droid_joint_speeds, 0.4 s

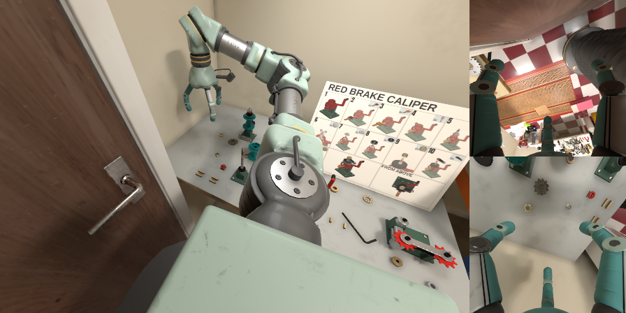R joints 99 86 -78 96 -144 144 57, 356 -562 172, 0 1 -100, 24 97 1, 114, tips 0 -66 146, 56 32 147, -56 32 147. L joints -11 119 30 123 -91 106 -80, 326 356 241, 0 0 -100, 0 -100 0, 142, tips 0 82 147, 71 -41 147, -71 -41 147. Torso joints 318. Base. Head -68 46. Camera 53 -76 504, 26 -65 -72, -93 -37 0

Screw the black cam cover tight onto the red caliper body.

[-0.05, 0.04, -0.06, -0.43, 0.01, -0.22, -1.73, 0.41, 0.000, 0.023, 0.000, -0.031, -0.019, 0.000, 0.031, -0.019, 0.000, 0.00, 0.00, 0.00, 0.00, 0.00, 0.00, 0.00, 0.00, 0.000, 0.000, 0.000, 0.000, 0.000, 0.000, 0.000, 0.000, 0.000, 0.000, 0.000, 0.000, 0.000, 0.00, 0.00]
